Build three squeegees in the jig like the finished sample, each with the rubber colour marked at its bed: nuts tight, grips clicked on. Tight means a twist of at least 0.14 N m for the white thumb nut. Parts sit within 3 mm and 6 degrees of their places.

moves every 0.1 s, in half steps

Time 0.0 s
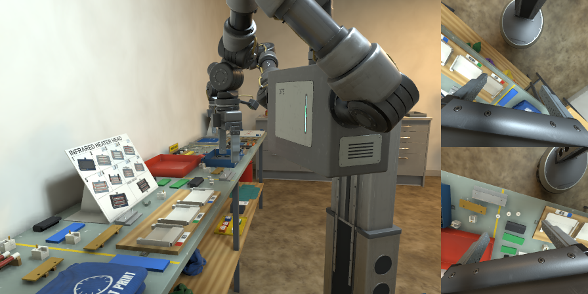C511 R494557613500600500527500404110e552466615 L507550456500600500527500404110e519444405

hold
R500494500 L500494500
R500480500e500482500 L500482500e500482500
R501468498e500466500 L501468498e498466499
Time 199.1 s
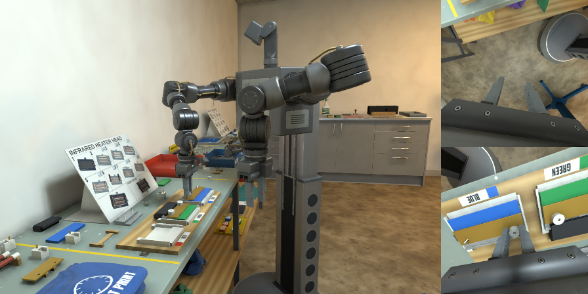C511 R466606540500600500473500404021e449507591 L526585457500600500566500576044e580493442

hold
R500502500
R500500500
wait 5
R500500500500522500504
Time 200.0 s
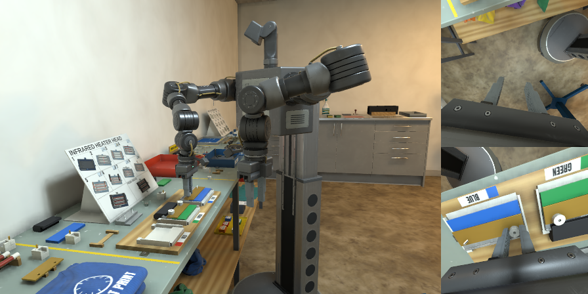C511 R467606540500600500473500404021e449508590 L526585457500600500566500576044e580493442

R500500500500550500500
R500500500498578499500
R500500500498598499500
R500500500500610500500
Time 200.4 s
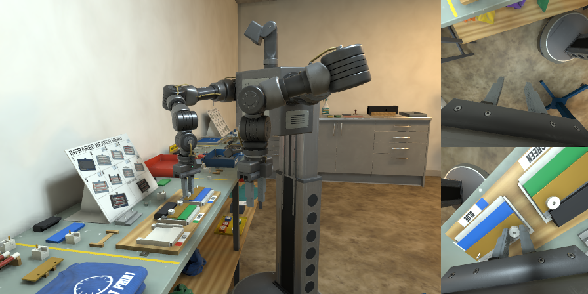C511 R466606540500600500430500429021e448512592 L526585457500600500566500576044e580493442

R500500500500612500500e499510502
R502500501500612500500e501494498
R501500503500610500500e500496500
R502500501500612500500e501500498
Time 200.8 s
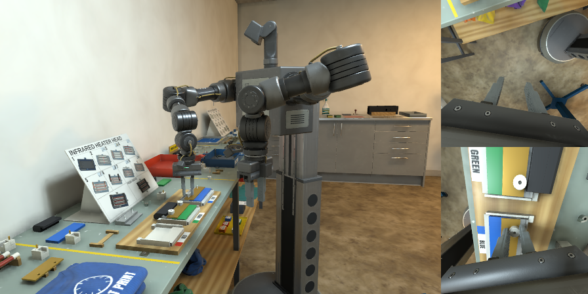C511 R467606540500600500400500500021e448513592 L526584457500600500565500576044e580492442

R500500500500614500500e500504500
R500500500500612500500e501500498
R500500500500612500500e500502500
R500500500500614500500e501496498
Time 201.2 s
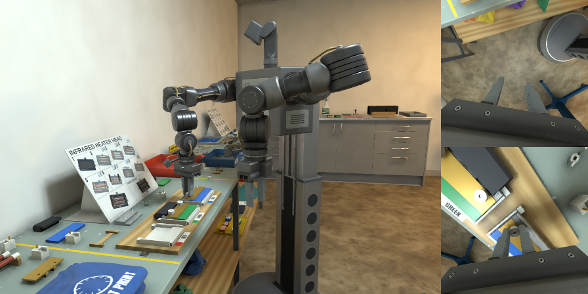C511 R466606540500600500430500572021e448513592 L526585457500600500566500576044e580493442

R502500501500614500500
R502500501500610500500e501498498
R500500500500612500500
R502500501500610500500e501498498
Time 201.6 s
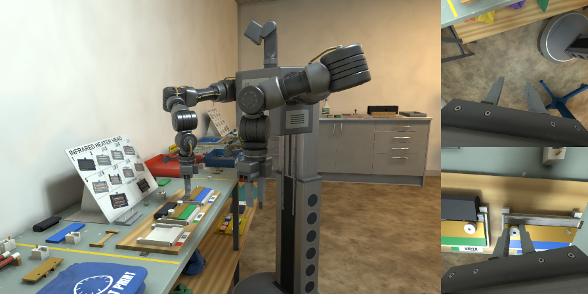C511 R466606540500600500503500600021e448514592 L526585457500600500566500576044e580493442

R500500500500612500500e501498498
R500500500500612500500e502494496
R500500500500614500500e500502500
R500500500500612500500e500500500
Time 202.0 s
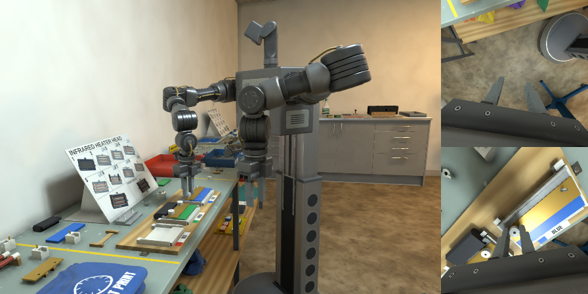C511 R466606540500600500574500568021e448513592 L526585457500600500566500576044e580493442

R500500500500612500500e500504500
R500500500500612500500e500500500
R500500500500612500500e501494498
R500500500500612500500e500500500
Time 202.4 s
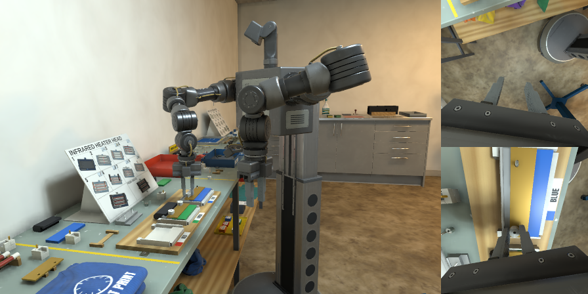C511 R467606540500600500600500494021e448513592 L526584457500600500565500576044e580493442

R500502500500608500500
R500500500500596500500
R500500500500572500514e498514508
R500500500500520500508
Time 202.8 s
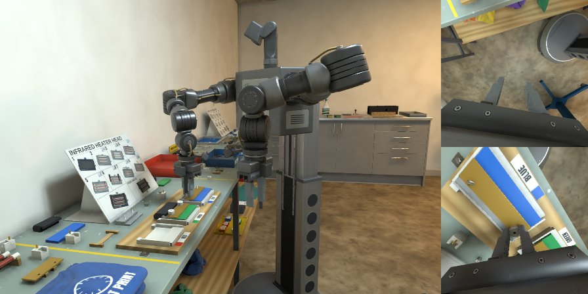C511 R467606540500600500575500434021e448516593 L526585457500600500565500576044e580493442

R500500500500468500500
R500500500500426500500
R500500500500404500500
R502500501500394500500e503468493
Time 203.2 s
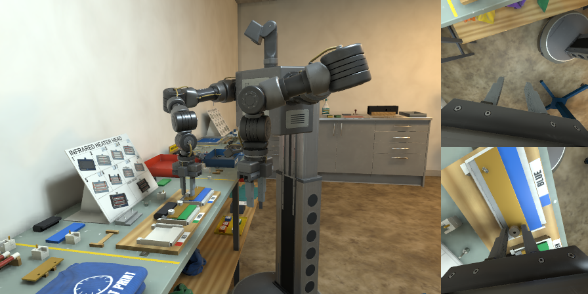C511 R466607540500600500595500470029e448514592 L526585457500600500566500576044e580493442

R502500501500392500500
R500498500500390500500
R500498500500392500500
R499500502500390500500e505470489
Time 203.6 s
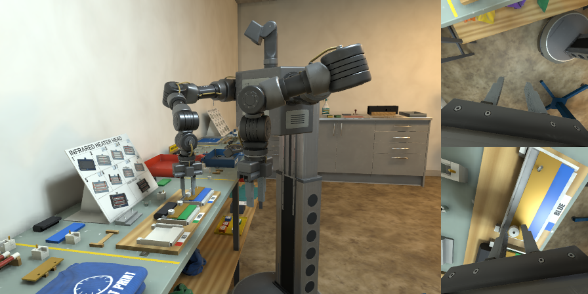C511 R467607540500600500589500545029e449508590 L526585457500600500566500576044e580493442

R499500502500390500500
R500500500500390500500e510466487
R500500500500394500500e509478491
R500500500500394500500
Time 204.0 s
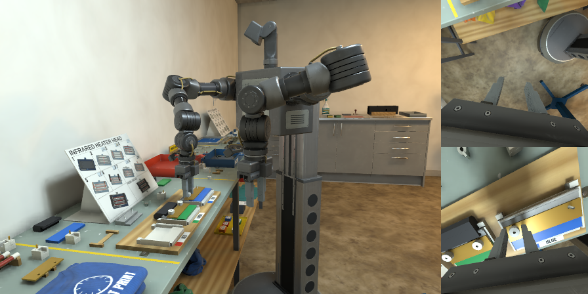C511 R467607540500600500531500595029e451502588 L526584457500600500566500576044e580493442

R499500502500392500500e499502502
R500498500500390500500
R499500502500390500500e496502503
R500498500500392500500e500500500
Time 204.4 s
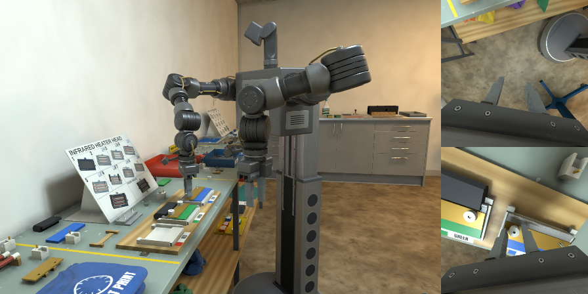C511 R466606540500600500456500590029e452501588 L526584457500600500566500576044e580493442

R502502501500392500500e500502500
R500500500500390500500e499506502
R500498500500392500500
R500500500500392500500e497498501
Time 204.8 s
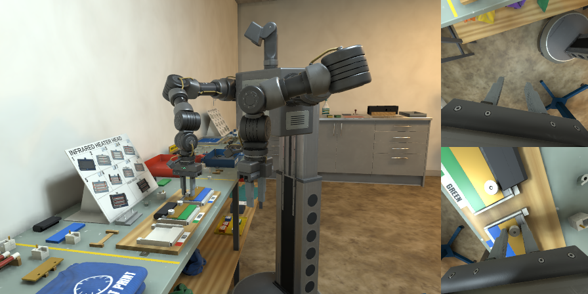C511 R467607540500600500406500533029e451501588 L526585457500600500566500576044e580493442

R500500500500390500500e500504500
R499500502500392500500e500500500
R500500500500390500500e497498501
R500500500500392500500e500500500
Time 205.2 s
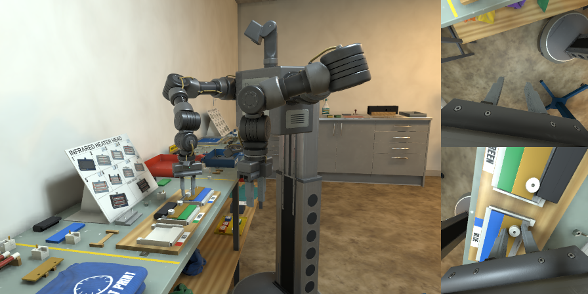C511 R466607540500600500409500457029e452501588 L526585457500600500566500576044e580492442

R500500500500390500500e496502503
R500498500500392500500e500498500
R500500500500396500486e497498501
R500500500500426500500
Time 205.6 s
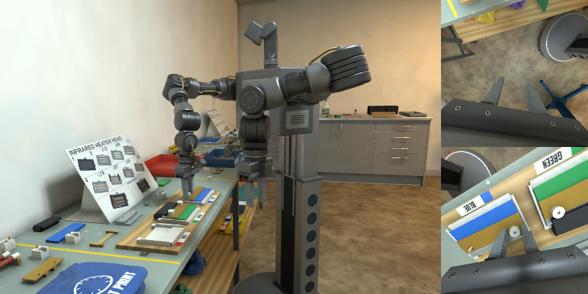C511 R467607540500600500464500407029e451501588 L526585457500600500566500576044e580493442

R500498500500460500500
R501500503500484500500
hold
hold
